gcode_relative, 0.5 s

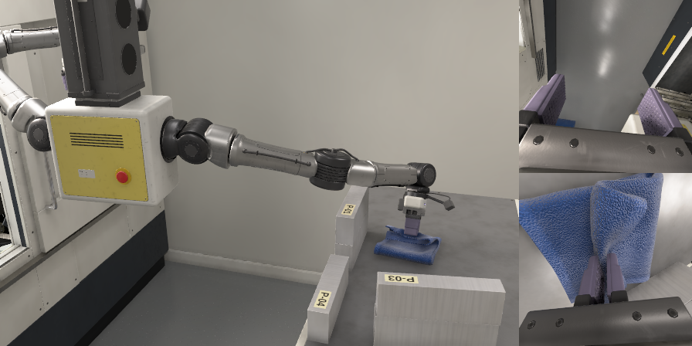R 213 -834 1307, -41 7 -91, -89 18 42, 8. L 368 316 1688, 0 0 -100, 0 -100 0, 94. Camera -1297 -765 2082, 90 24 -37, 25 -97 -3

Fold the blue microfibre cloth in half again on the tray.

T1 G91 G1 X0.2 Y2.2 Z-8.2 A0.8 B1.8 C1.0 S4.7
T2 G91 G1 X0.0 Y0.1 Z0.0
